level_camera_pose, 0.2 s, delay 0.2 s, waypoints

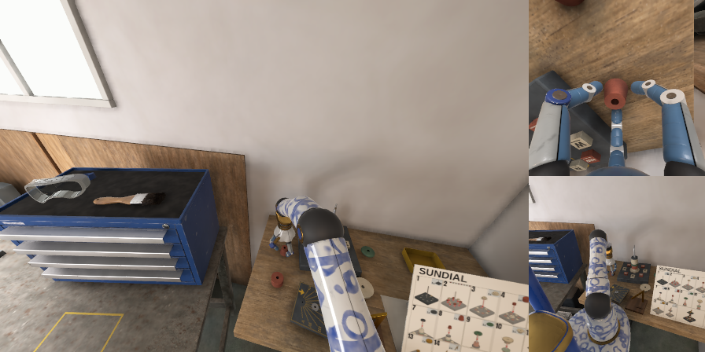R 92 741 551, 4 100 0, -39 2 92, 48, tips 0 -32 147, 28 16 147, -28 16 147. Base. Camera 771, 0 53 85, 100 0 0
R523685388504600500461502592048t500500500i500500500m500500500 B500500500

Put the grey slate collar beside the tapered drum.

R529666385502600506471495595074t500486500i512507500m489507500
